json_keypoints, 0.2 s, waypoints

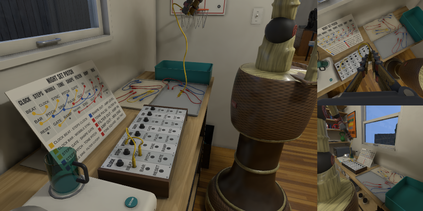R 527 243 1315, 33 -36 -87, -74 -67 0, 8. Base. Camera 687 1012 1318, -7 -90 -42, -100 8 0
{"arm": {"points": [487.2, 286.9, 1419.0, 537.8, 252.6, 1314.8, 516.9, 233.6, 1314.7]}, "base": [0.0, 0.0, 0.000]}

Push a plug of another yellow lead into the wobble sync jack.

{"arm": {"points": [487.6, 287.3, 1418.7, 535.2, 250.2, 1314.5, 520.3, 236.6, 1314.5]}}
